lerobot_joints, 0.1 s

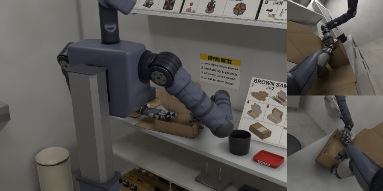R joints 22 36 -29 89 82 -75 -73, 464 -174 35, 4 12 -99, -1 99 12, 4, tips 16 28 124, 18 49 120, 7 45 59, -10 43 56, -22 41 51. L joints 29 24 -50 66 118 -58 -92, 458 16 -2, -9 -58 -81, -9 81 -57, 27, tips 49 -105 75, 26 -141 100, 4 -153 102, -18 -145 97, -39 -123 85. Torso joints 841. Base. Camera -1136 -871 878, 79 49 -36, 51 -86 -4
{"right_j1.pos": 21.8, "right_j2.pos": 35.5, "right_j3.pos": -29.1, "right_j4.pos": 88.7, "right_j5.pos": 81.7, "right_j6.pos": -75.4, "right_j7.pos": -72.9, "right_grip.pos": 4, "right_thumb_x.pos": 16.3, "right_thumb_y.pos": 28.2, "right_thumb_z.pos": 124.4, "right_index_x.pos": 17.7, "right_index_y.pos": 49.1, "right_index_z.pos": 120.1, "right_middle_x.pos": 6.8, "right_middle_y.pos": 45.4, "right_middle_z.pos": 58.8, "right_ring_x.pos": -10.0, "right_ring_y.pos": 43.1, "right_ring_z.pos": 55.8, "right_little_x.pos": -21.6, "right_little_y.pos": 41.4, "right_little_z.pos": 50.9, "left_j1.pos": 28.5, "left_j2.pos": 24.3, "left_j3.pos": -50.1, "left_j4.pos": 66.0, "left_j5.pos": 118.4, "left_j6.pos": -58.4, "left_j7.pos": -92.1, "left_grip.pos": 28, "left_thumb_x.pos": 49.1, "left_thumb_y.pos": -105.5, "left_thumb_z.pos": 75.1, "left_index_x.pos": 26.4, "left_index_y.pos": -141.4, "left_index_z.pos": 99.8, "left_middle_x.pos": 4.0, "left_middle_y.pos": -153.5, "left_middle_z.pos": 101.8, "left_ring_x.pos": -17.9, "left_ring_y.pos": -145.1, "left_ring_z.pos": 97.4, "left_little_x.pos": -39.5, "left_little_y.pos": -123.5, "left_little_z.pos": 84.9, "t1.pos": 841.5, "forward.pos": 0.0, "left.pos": 0.0, "turn_left.pos": 0.0}

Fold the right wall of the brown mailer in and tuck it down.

{"right_j1.pos": 21.8, "right_j2.pos": 33.6, "right_j3.pos": -29.7, "right_j4.pos": 83.3, "right_j5.pos": 82.6, "right_j6.pos": -75.2, "right_j7.pos": -76.3, "right_grip.pos": 0, "right_thumb_x.pos": 17.3, "right_thumb_y.pos": 50.4, "right_thumb_z.pos": 118.5, "right_index_x.pos": 17.7, "right_index_y.pos": 49.0, "right_index_z.pos": 121.1, "right_middle_x.pos": 6.6, "right_middle_y.pos": 45.2, "right_middle_z.pos": 62.8, "right_ring_x.pos": -10.1, "right_ring_y.pos": 43.2, "right_ring_z.pos": 55.4, "right_little_x.pos": -21.3, "right_little_y.pos": 41.5, "right_little_z.pos": 51.0, "left_j1.pos": 29.2, "left_j2.pos": 22.6, "left_j3.pos": -50.4, "left_j4.pos": 61.7, "left_j5.pos": 118.8, "left_j6.pos": -60.0, "left_j7.pos": -92.7, "left_grip.pos": 29, "left_thumb_x.pos": 51.0, "left_thumb_y.pos": -104.4, "left_thumb_z.pos": 76.2, "left_index_x.pos": 26.3, "left_index_y.pos": -143.5, "left_index_z.pos": 96.7, "left_middle_x.pos": 4.1, "left_middle_y.pos": -153.6, "left_middle_z.pos": 101.6, "left_ring_x.pos": -17.6, "left_ring_y.pos": -145.2, "left_ring_z.pos": 97.0, "left_little_x.pos": -40.1, "left_little_y.pos": -120.9, "left_little_z.pos": 87.4, "t1.pos": 839.1, "forward.pos": 0.0, "left.pos": 0.0, "turn_left.pos": 0.0}
